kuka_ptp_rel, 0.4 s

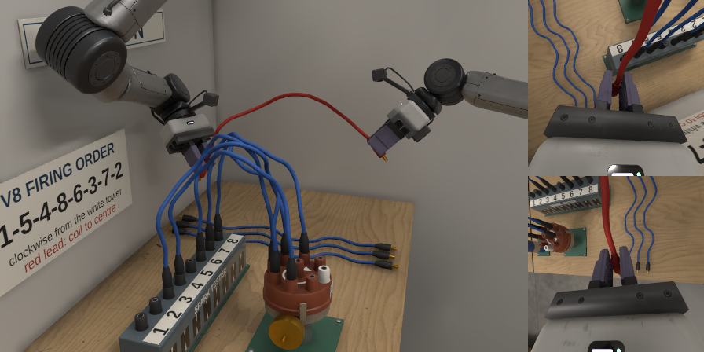R joints -9 34 -58 131 39 -62 148, 121 -11 267, -16 69 -71, 99 7 -15, 14. L joints -48 30 14 116 68 -96 56, 60 337 217, -37 -57 -73, -85 53 1, 15. Torso joints 650. Base. Camera -857 -17 560, 91 22 -35, 24 -97 0

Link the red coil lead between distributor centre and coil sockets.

R: PTP_REL {A1 0.02, A2 -0.12, A3 0.12, A4 0.36, A5 -0.05, A6 -0.45, A7 0.21}
R: GRIP(0.5)
L: PTP_REL {A1 -0.11, A2 -0.08, A3 0.29, A4 0.35, A5 0.07, A6 -0.30, A7 0.13}
L: GRIP(0.5)
SET_torso({t1 27.6})
